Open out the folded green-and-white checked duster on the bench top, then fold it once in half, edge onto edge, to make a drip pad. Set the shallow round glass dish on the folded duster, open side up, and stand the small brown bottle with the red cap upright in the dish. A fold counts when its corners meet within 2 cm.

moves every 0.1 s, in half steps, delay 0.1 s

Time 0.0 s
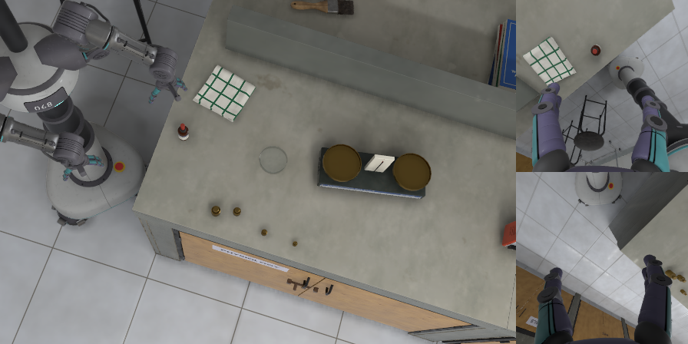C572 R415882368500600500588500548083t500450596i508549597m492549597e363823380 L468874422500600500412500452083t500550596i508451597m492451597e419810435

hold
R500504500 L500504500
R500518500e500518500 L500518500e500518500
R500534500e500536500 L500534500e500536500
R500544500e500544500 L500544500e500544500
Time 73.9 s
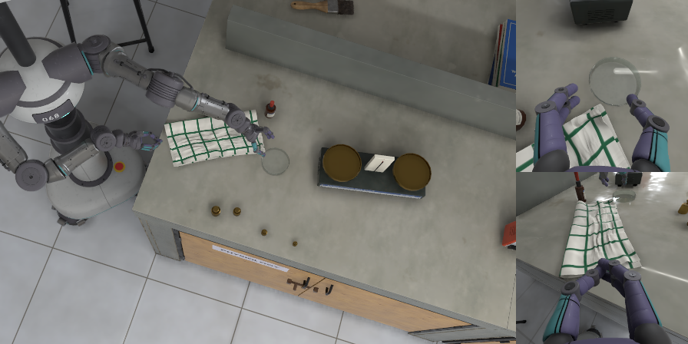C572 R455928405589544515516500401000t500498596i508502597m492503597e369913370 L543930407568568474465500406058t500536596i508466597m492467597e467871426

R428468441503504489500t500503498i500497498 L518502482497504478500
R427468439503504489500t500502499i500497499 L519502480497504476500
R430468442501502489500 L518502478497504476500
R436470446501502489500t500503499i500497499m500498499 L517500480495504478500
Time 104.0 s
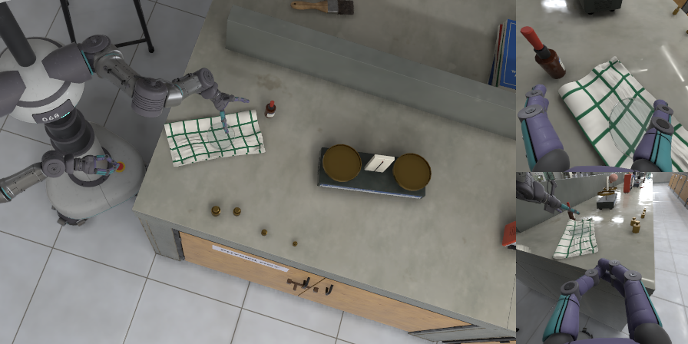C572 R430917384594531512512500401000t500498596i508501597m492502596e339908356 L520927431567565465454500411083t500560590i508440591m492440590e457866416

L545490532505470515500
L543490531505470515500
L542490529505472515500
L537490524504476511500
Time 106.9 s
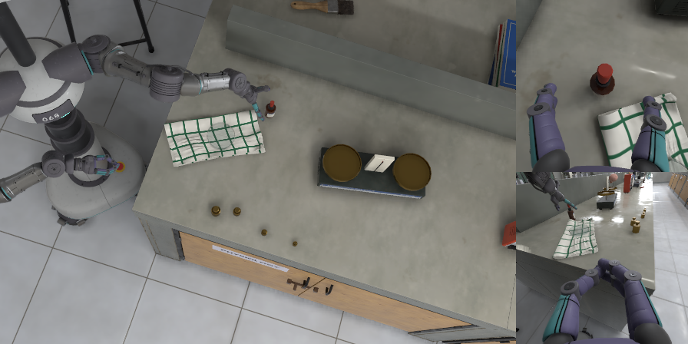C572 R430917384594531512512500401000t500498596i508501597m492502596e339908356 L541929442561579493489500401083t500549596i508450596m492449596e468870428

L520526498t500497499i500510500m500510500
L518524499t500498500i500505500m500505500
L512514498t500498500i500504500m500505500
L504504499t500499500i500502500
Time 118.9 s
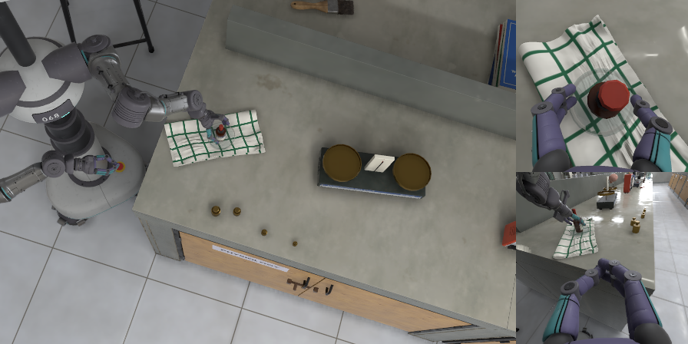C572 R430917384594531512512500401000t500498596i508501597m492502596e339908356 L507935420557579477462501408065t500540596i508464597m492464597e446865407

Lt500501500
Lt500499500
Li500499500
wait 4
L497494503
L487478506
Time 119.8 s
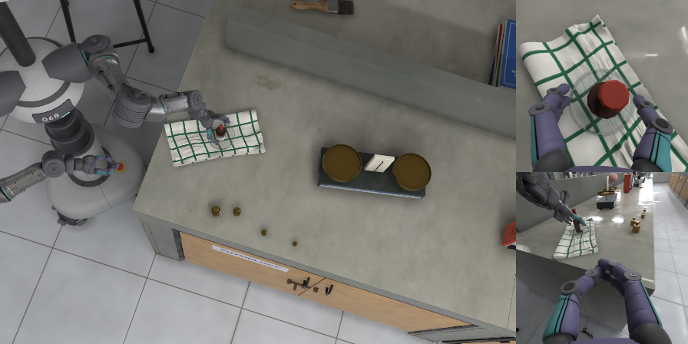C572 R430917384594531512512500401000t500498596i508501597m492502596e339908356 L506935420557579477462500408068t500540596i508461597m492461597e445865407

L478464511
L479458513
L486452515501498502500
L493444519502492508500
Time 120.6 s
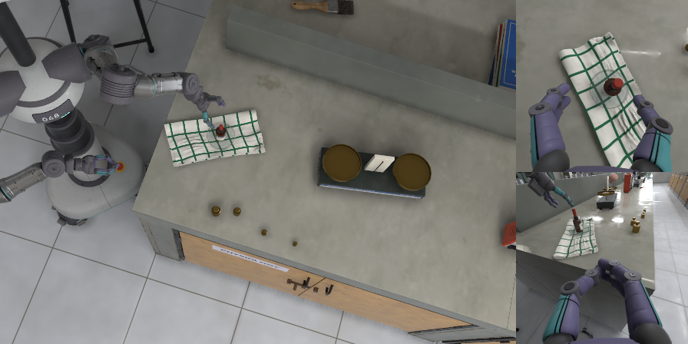C572 R430917384594531512512500401000t500498596i508501597m492502596e339908356 L503911428552584484471499404068t500540596i508461597m492461597e437844418

L506456519504490507500
L503478510
hold
hold
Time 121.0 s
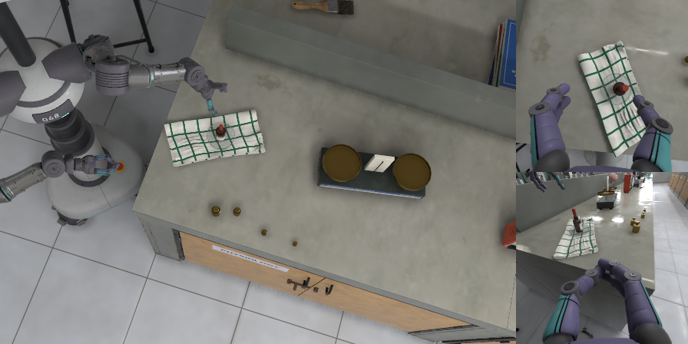C572 R430917384594531512512500401000t500498596i508501597m492502596e339908356 L504904431549586489477500403068t500540596i508461597m492461597e436843418

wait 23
Rt500498500i500502500m500503500
Rt500484502i500516502m500516502
Rt500472501i500528501m500524501
Rt500473500i500527500m500526500
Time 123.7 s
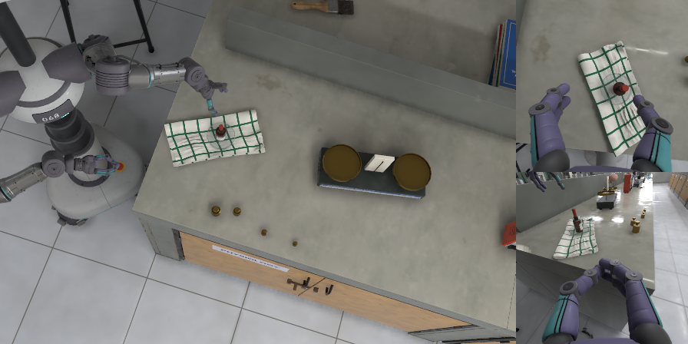C572 R430917384594531512512500401006t500491597i508508598m492509598e339908356 L504904431549586489477500403068t500540596i508461597m492461597e436843418

hold
Ri500509498
hold
hold
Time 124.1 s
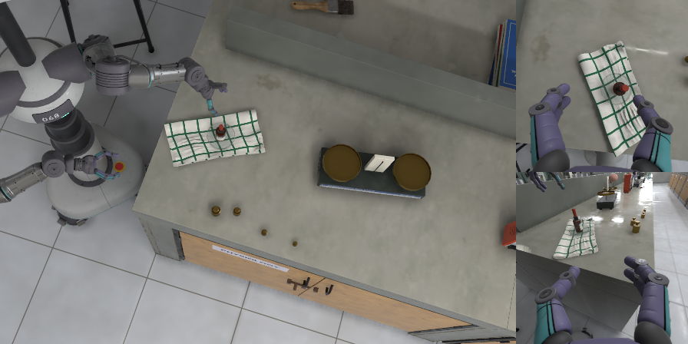C572 R430917384594531512512500401050t500469596i508530597m492531597e339908356 L504904431549586489477500403068t500540596i508461597m492461597e436843418

hold
hold
hold
hold
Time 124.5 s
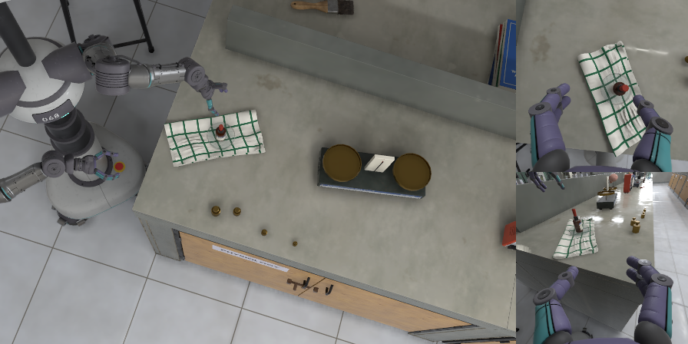C572 R430917384594531512512500401052t500468596i508531597m492532597e339908356 L504904431549586489477500403068t500540596i508461597m492461597e436843418

hold
hold
hold
hold
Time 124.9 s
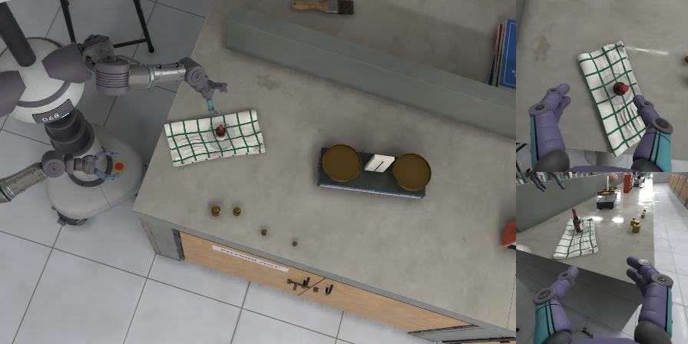C572 R430917384594531512512500401052t500468596i508531597m492532597e339908356 L504904431549586489477500403068t500540596i508461597m492461597e436843418

done
